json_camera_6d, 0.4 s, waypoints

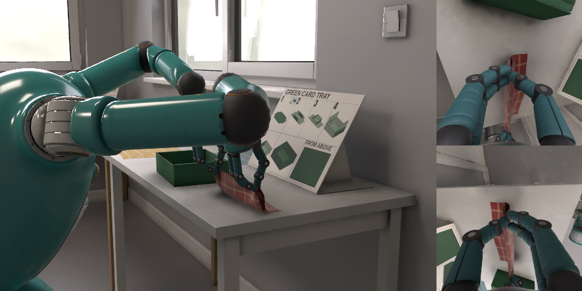R 82 91 1197, 25 93 28, -86 34 -37, 0, tips 0 -10 145, 12 4 146, -12 4 147. L -10 60 1384, 26 92 29, 86 -36 36, 0, tips 0 6 146, 12 -5 146, -12 -6 147. Base. Camera 365, -1 -99 -17
{"right": {"position": [0.082, 0.091, 1.197], "rotation": [0.441, 0.150, -0.885, -0.863, 0.340, -0.373], "gripper": 0.000, "thumb": [0.000, -0.010, 0.145], "index": [0.012, 0.004, 0.146], "middle": [-0.012, 0.004, 0.147]}, "left": {"position": [-0.010, 0.060, 1.384], "rotation": [-0.436, -0.152, 0.887, 0.862, -0.355, 0.362], "gripper": 0.000, "thumb": [0.000, 0.006, 0.146], "index": [0.012, -0.005, 0.146], "middle": [-0.012, -0.006, 0.147]}, "base": [0.000, 0.000, 0.000]}

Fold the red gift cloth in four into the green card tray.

{"right": {"position": [0.062, 0.112, 1.190], "rotation": [0.440, 0.150, -0.885, -0.837, 0.425, -0.344], "gripper": 0.000, "thumb": [0.000, 0.006, 0.137], "index": [0.012, -0.007, 0.141], "middle": [-0.012, -0.009, 0.140]}, "left": {"position": [-0.029, 0.081, 1.378], "rotation": [-0.436, -0.153, 0.887, 0.834, -0.440, 0.334], "gripper": 0.000, "thumb": [0.000, -0.011, 0.137], "index": [0.012, 0.007, 0.140], "middle": [-0.012, 0.008, 0.141]}, "base": [0.000, 0.000, 0.000]}
